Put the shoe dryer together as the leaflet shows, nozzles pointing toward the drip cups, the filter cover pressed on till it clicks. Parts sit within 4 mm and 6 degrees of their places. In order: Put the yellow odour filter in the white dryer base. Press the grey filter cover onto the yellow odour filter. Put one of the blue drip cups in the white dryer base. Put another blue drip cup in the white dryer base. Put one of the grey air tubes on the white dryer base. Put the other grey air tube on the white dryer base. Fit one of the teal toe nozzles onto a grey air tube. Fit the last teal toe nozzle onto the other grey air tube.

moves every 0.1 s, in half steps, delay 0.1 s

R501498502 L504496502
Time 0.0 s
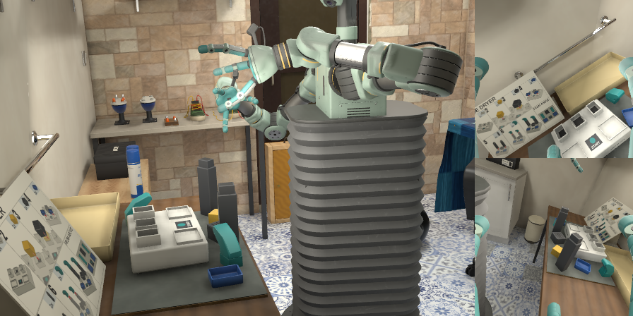C513 R490563684510515402402519493142t500418647i571541647m429541647e533598768 L483525561403524507506495600142t500582647i571459647m429459647e599525522

B500503501
B501512505
L502498499 B501525510
B502537514
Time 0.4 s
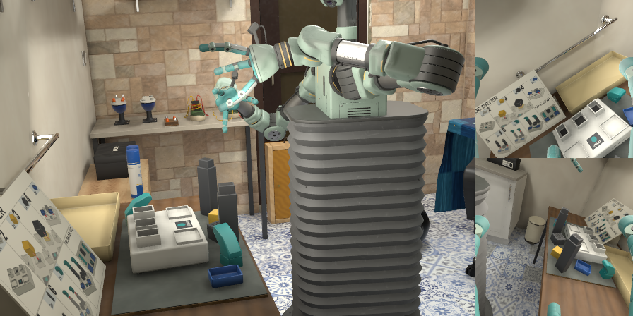C513 R490563682511515402402519492142t500418647i571541647m429541647e532598766 L484524558403524506505496600142t500582647i571459647m429459647e600525520

B502546517
B502553521
B502558523
L505496504 B502560523
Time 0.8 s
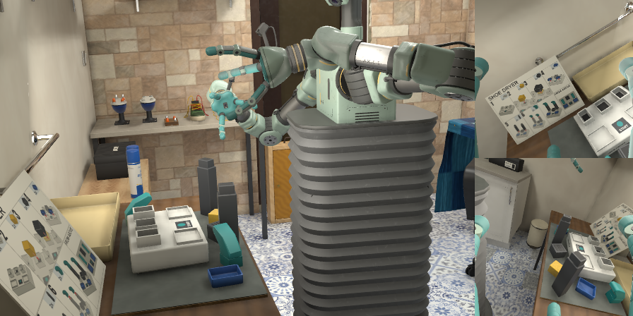C513 R488563653517515403403519486142t500418647i571541647m429541647e526598744 L489525530403524501499495600142t500582647i571459647m429459647e607525502

B502560523
B502556522
B502550520
B502542516
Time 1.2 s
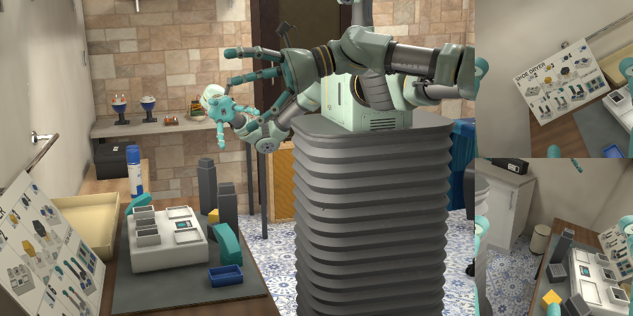C513 R489563621523516404404520480142t500418647i571541647m429541647e521598714 L498525498403524494493495600142t500582647i571459647m429459647e617525478

R502498511 B501532512
B501520508
B500508504
hold
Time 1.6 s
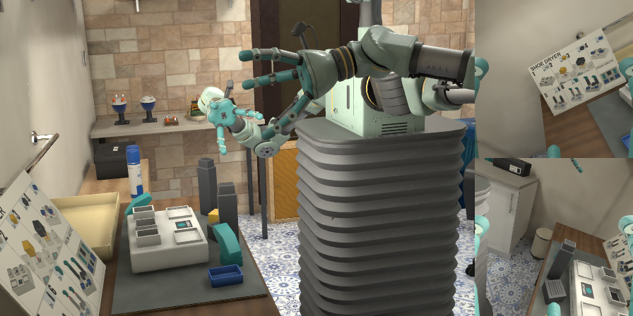C513 R490563606526516405405519477142t500418647i571541647m429541647e519598697 L503525482403524491490495599142t500582647i571459647m429459647e624525464

hold
hold
hold
hold
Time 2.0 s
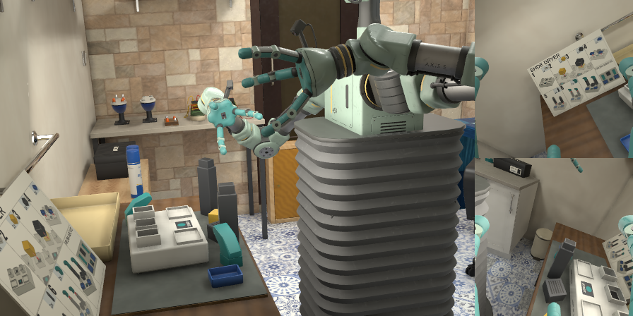C513 R490563608526515405405520477142t500418647i571541647m429541647e518598697 L503525485403524491490495599142t500582647i571459647m429459647e624525464

hold
hold
hold
Lt500494500i495503500m505503500
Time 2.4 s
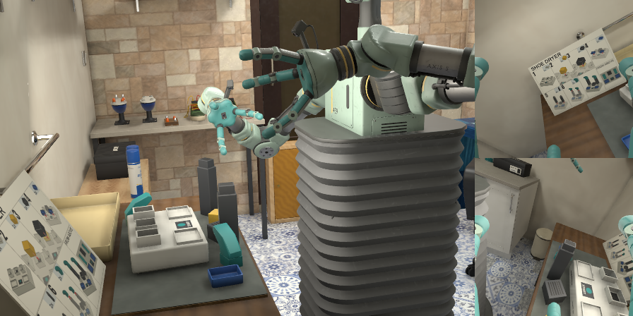C513 R490563606526515405405519477142t500418647i571541647m429541647e518598696 L503525483403524491490495599142t500582647i571459647m429459647e625525464

Li488507503m512507503
Lt500494500i471517506m529517506
Lt500492500i472516504m528516504
Lt500491501i472516501m528516501
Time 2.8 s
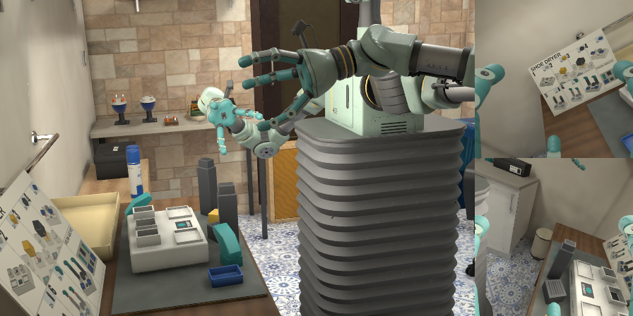C513 R490563607526515405405520477142t500418647i571541647m429541647e518598696 L503525484403524491490495599114t500575647i552470651m448470651e625525464

Lt500491500i473516497m527516497
Lt500492500i476514496m524514496
Lt500495499i481511495m519511495
Li489506497m511506497
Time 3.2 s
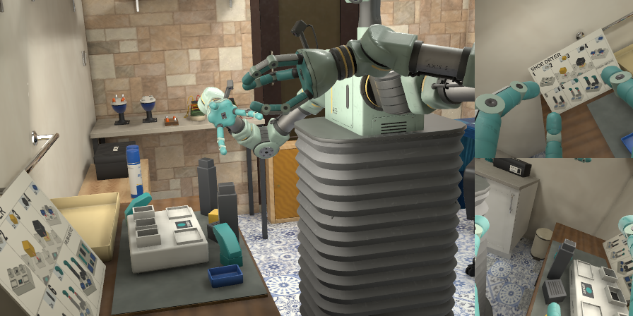C513 R490563607526515405405520477142t500418647i571541647m429541647e518598696 L503525484403524491490495599057t500563647i520489649m480489649e625525464

hold
hold
Li499501500m501501500
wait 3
L504496502
L505494504
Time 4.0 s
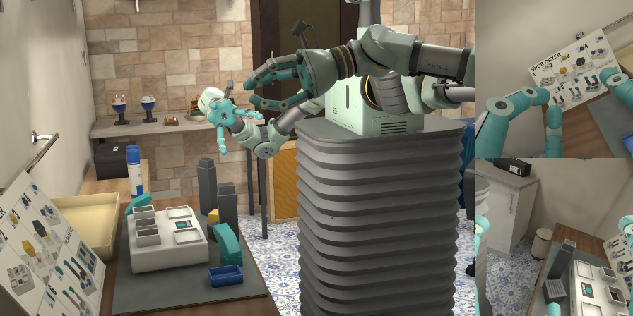C513 R490563607526515405405520477142t500418647i571541647m429541647e518598696 L503525484403524491490495599043t500562647i512493647m488493647e625525464

hold
hold
hold
R494498519505510507500 L483510511499502496500
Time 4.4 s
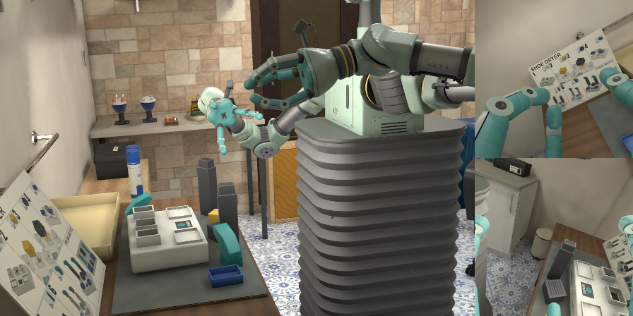C513 R490563607526515405405519477142t500418647i571541647m429541647e518598696 L504525484403524491490495599043t500562647i512493647m488493647e625525464

R483498538509520513500 L463524523500506490500
R473500560516534520500 L442540547501510484500
R468502570523542523500 L431548566501512480500
R467500576527550525500 L427554584499512477500
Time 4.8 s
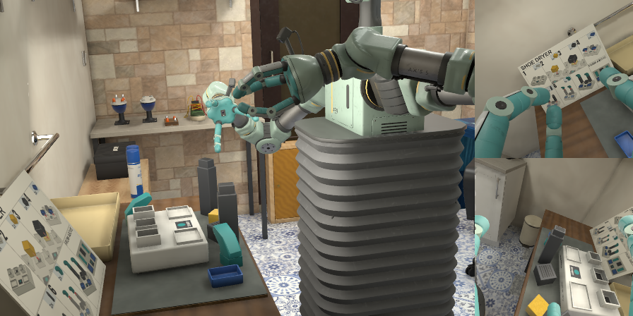C513 R486564614510524403401512492142t500418647i571541647m429541647e521596703 L496530489405531495494495600043t500562647i512493647m488493647e615527461

R466500574531552525500e536458570 L431556593498514475500
R465500573534552521500e527450564 L439558602498514475500
R459498571538552517500e513438559 L448558605499514477500e336548515
R450498573540550512500e501430550 L459558610497512478500e347532527
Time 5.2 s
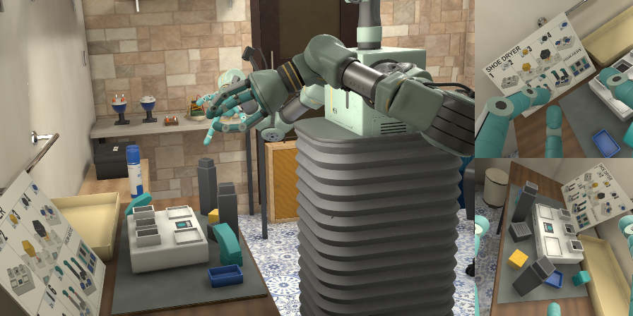C513 R478565627475542413404495526142t500418647i571541647m429541647e528588717 L483542506411546503502496600043t500562647i512493647m488493647e585539457

R443496573540548509500e485424539 L469558614497512478500
R440496572541548503500e474422530 L478562617496514476500
R445496572542548498500 L487564616496514476500
R458496570540550492500 L497564613496514476500
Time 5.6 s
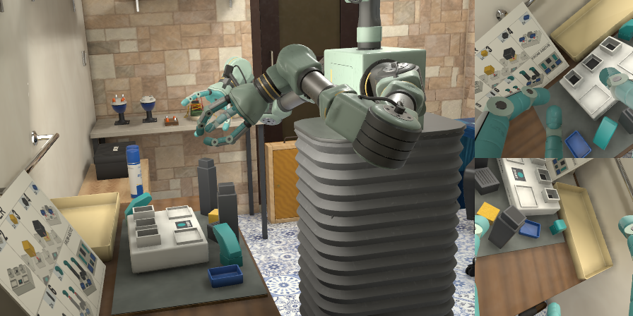C513 R466566642449560439416481551142t500418647i571541647m429541647e526574725 L477554528419558509510498599043t500562647i512493647m488493647e558544463

R474500569540548487500 L506566612496514476500
R487502567534544486500 L518566611496514476500
R494504562529536485500 L527566610494514477500
R493504553520526486500 L533568608493516476500
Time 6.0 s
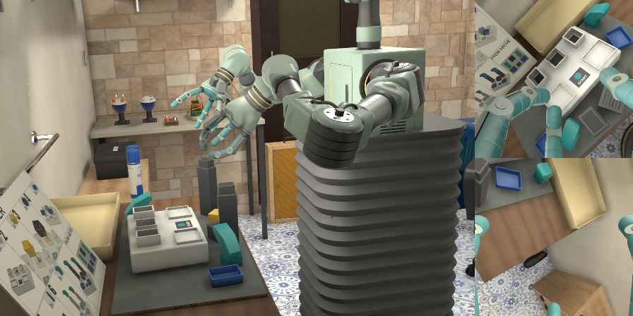C513 R461567655441576472432472568142t500418647i571541647m429541647e520559727 L478567549430570514518498598043t500562647i512493647m488493647e537546474

R489502541512518489500 L532570607493516476500e420502574
R493500524505510494500 L513570605493516476500e422496585
L496572604493514476500e426494590
L481578600491514477500e434508591
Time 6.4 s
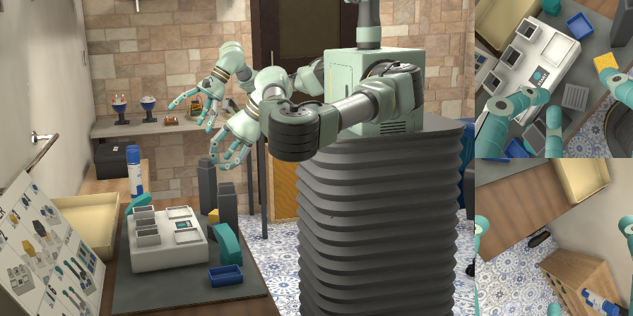C513 R459568663443581484438471573142t500418647i571541647m429541647e519553728 L482581569444581517528500596043t500562647i512493647m488493647e522546489

L478586592493514478500e446516588
L481598576494514480500
L485604556494512485500
L491598533497508488500e492550534
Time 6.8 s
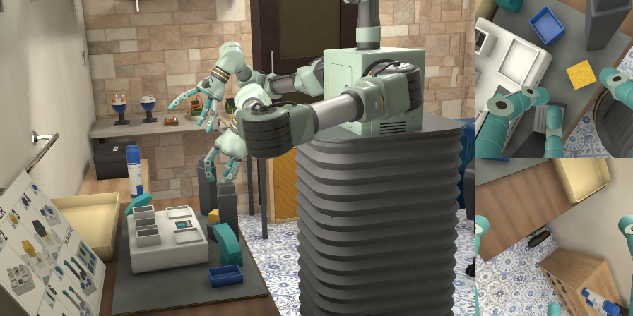C513 R459568663443581484438471573142t500418647i571541647m429541647e519553728 L479598586457589516536500593043t500562647i512493647m488493647e511549505

L495588513e499536520
L499570503e505532507
L502552499e508536504
L502526499
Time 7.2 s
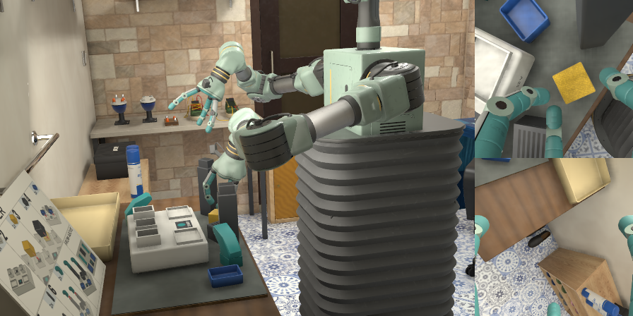C513 R459568663443581484438471573142t500418647i571541647m429541647e519553728 L477615589461591516538500592043t500562647i512493647m488493647e510556510

hold
L502500499
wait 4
R503496498 L502496496
R505494497
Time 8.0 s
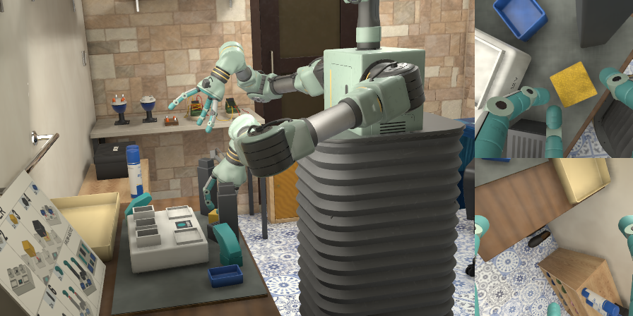C513 R459568663443581484438471573142t500418647i571541647m429541647e519553728 L477617589461591516538500592043t500562647i512493647m488493647e510560510

L502496496
hold
hold
L497512499498502501500
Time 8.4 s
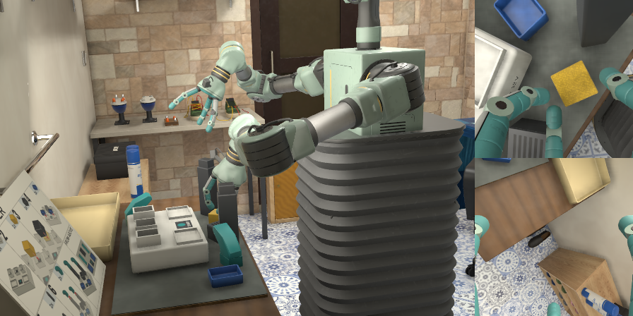C513 R459567662443581484438471573142t500418647i571541647m429541647e518553728 L477617589461591516538500592043t500562647i512493647m488493647e511560510

L493528500498504501500
L493534500
L496528501
L498516501
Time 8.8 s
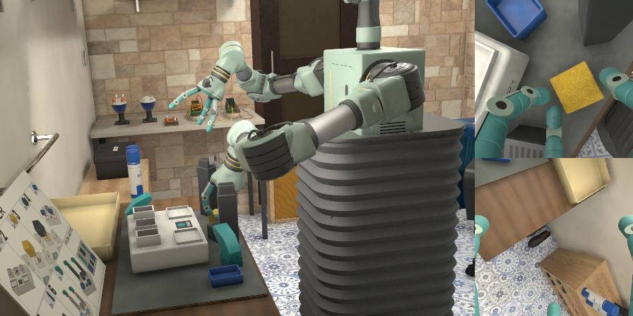C513 R459567663443581484438471573142t500418647i571541647m429541647e518553728 L476622589461591516540501592043t500562647i512493647m488493647e511562510

hold
hold
hold
Lt500491500i496502500m504502500
Li495502500m505502500
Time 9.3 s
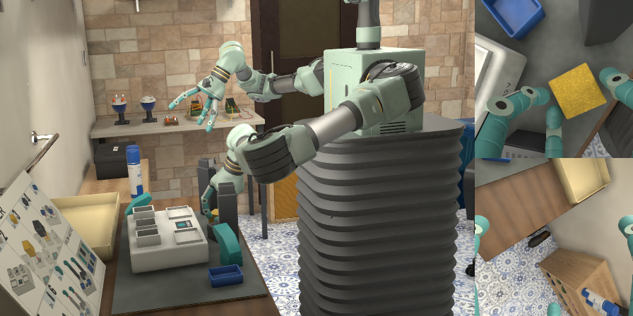C513 R459567662443581484438471573142t500418647i571541647m429541647e518553728 L475624589461591516540501592043t500562647i512493647m488493647e511564511

Lt500492500i495503500m505503500
Lt500494500i495503500m505503500
Lt500499500i498501499m502502499
L502492499t500494500i494504495m507504495
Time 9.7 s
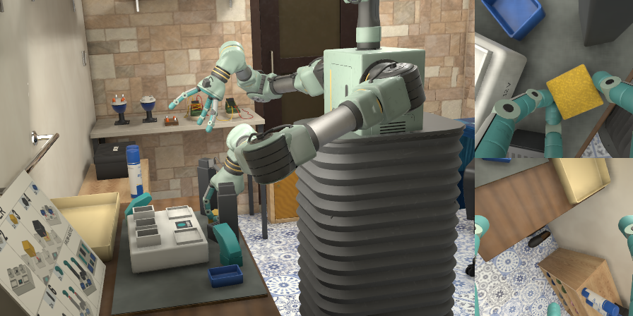C513 R459567662443581484438471573142t500418647i571541647m429541647e518553728 L475624589461591516540501592031t500553647i507495648m493495648e511564511

L502474499t500489500i489507492m511507492
L499448496500498500500t500486499i487508491m513508491
L489422483500492500500t500487499
L473406468500482500500i487508492
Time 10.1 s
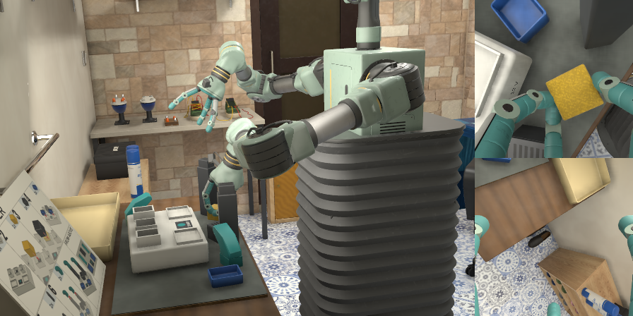C513 R459567662443581484438471573142t500418647i571541647m429541647e518553728 L475618589461591516539501592028t500552647i506496646m494496646e511561510

L453412445500472500500m513508492
L434426429500466500500
L423446415500460500500
L417456411500458500500
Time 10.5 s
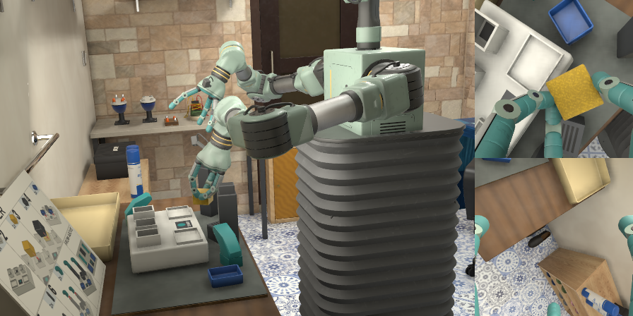C513 R459567663443581484438471573142t500418647i571541647m429541647e518553728 L467604580459591510525501597028t500552647i506496646m494496646e510549506

L417464411500456500500
L417466411500458500500
L419472413500460500500e498490501
L421480416500464500500
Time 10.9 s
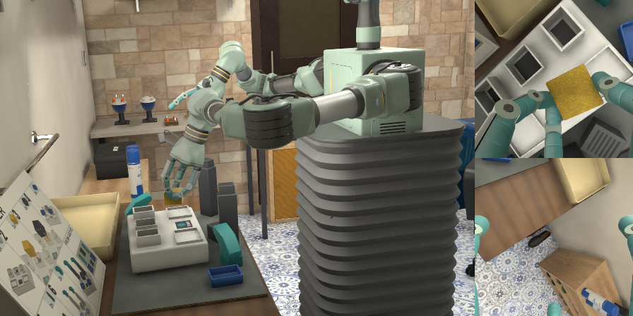C513 R459567662443581484438471573142t500418647i571541647m429541647e518553728 L449597561459591497495501600028t500552647i506496646m494496646e511544503

L434500429498472501500
L450518445499480503500
L471530469e495518511
L488534486e497512507
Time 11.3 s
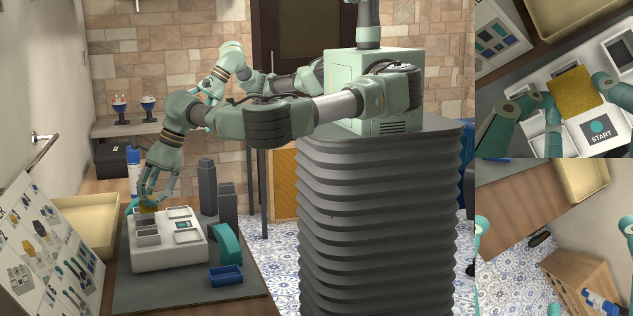C513 R459567662443581484438471573142t500418647i571541647m429541647e519553728 L437598549460591490478501598028t500552647i506496646m494496646e511544504

L501522497e498502504
hold
hold
hold
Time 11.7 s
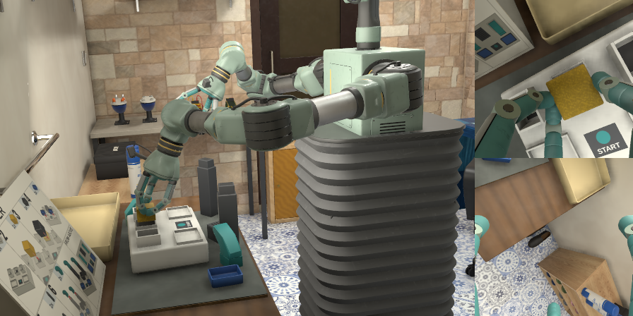C513 R459567663443581484438471573142t500418647i571541647m429541647e519553728 L436602548459591490477501597028t500552647i506496646m494496646e511545504

hold
L501500497502498499500
L498502497504496499500
L497506499506498498500
L500506500
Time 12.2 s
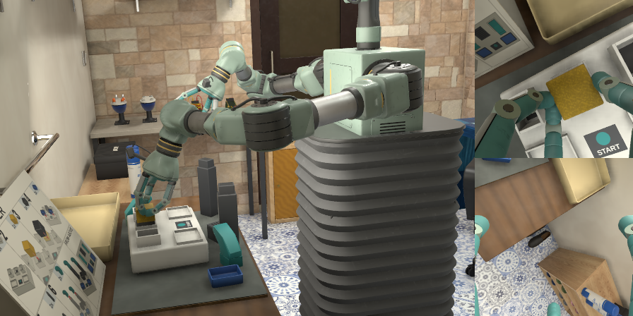C513 R459567663443581484438471573142t500418647i571541647m429541647e519553728 L436602548460591491476499597028t500552647i506496646m494496646e511545504

L502508499
L503508498
L503510498
L503510498
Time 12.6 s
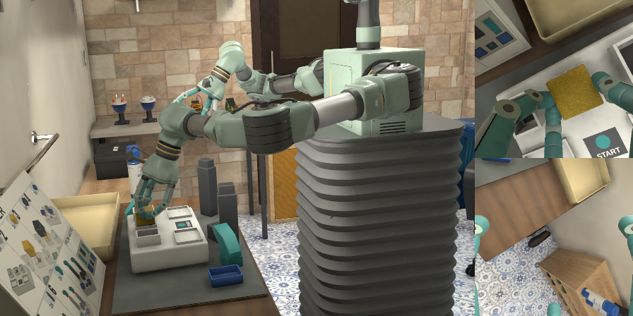C513 R459567662443581484438471573142t500418647i571541647m429541647e519553728 L436604548460591492476498597028t500552647i506496646m494496646e511547504

L502510499
L502510499
L503510501
L504510499
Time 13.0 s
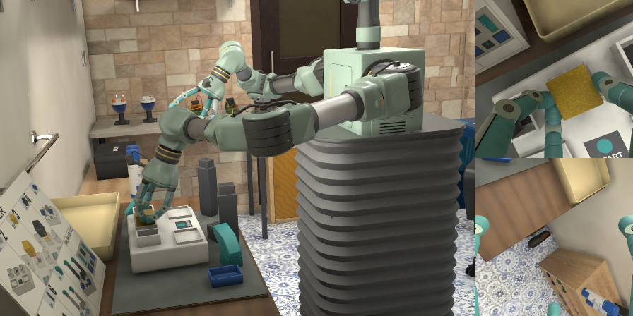C513 R459567662443581484438471573142t500418647i571541647m429541647e519553728 L436607548460591492476498597028t500552647i506496646m494496646e511548504

L504508499
hold
hold
hold
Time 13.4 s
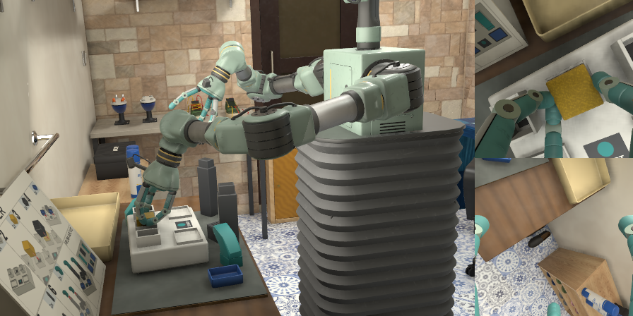C513 R459567662443581484438471573142t500418647i571541647m429541647e519553728 L436608548460591492476498597028t500552647i506496646m494496646e511549505

Lt500509500i503499500m497499500
Lt500510499
Lt500510499i503498500m497498500
Lt500507499i503498500m497498500
Lt500502500i503498500m497498500
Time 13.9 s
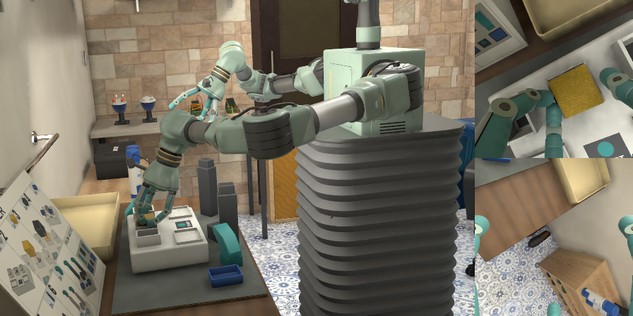C513 R459567662443581484438471573142t500418647i571541647m429541647e519553728 L436608548460591492476498597038t500562646i508496646m492495646e511549505

Lt500499501i504498501m497498500
Li503498501m497498500
Lm496498500
Lt500499500
